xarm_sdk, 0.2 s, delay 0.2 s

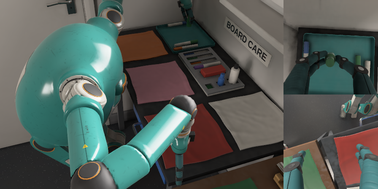R 370 -300 870, -1 0 -100, -13 99 0, 126, tips 0 -75 146, 12 74 147, -12 74 147. L 462 604 884, 28 11 -95, 37 -93 0, 20, tips 0 19 146, 12 -16 147, -12 -18 147. Base. Camera 306 -811 1622, -6 73 -68, 100 7 -1
right.set_servo_cartesian([369.8, -300.1, 870.2, 179.8, -0.4, -172.6])
right.set_gripper_position(850)
right.move_thumb(0.0, -74.9, 145.6)
right.move_index(11.5, 73.6, 146.7)
right.move_middle(-11.5, 73.6, 146.7)
left.set_servo_cartesian([462.4, 604.4, 883.5, 179.9, -17.7, 21.6])
left.set_gripper_position(131)
left.move_thumb(0.0, 19.2, 145.6)
left.move_index(11.5, -16.5, 146.7)
left.move_middle(-11.5, -18.4, 147.3)
base.move(0.0, 0.0, 0.0)

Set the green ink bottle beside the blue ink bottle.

right.set_servo_cartesian([369.9, -300.2, 870.1, 179.8, -0.4, -172.6])
left.set_servo_cartesian([452.7, 531.7, 888.5, 179.8, -17.5, 21.7])
left.set_gripper_position(29)
left.move_thumb(0.0, 9.8, 142.4)
left.move_index(11.5, -11.0, 144.7)
left.move_middle(-11.5, -10.6, 144.8)
base.move(0.2, 0.1, 0.0)
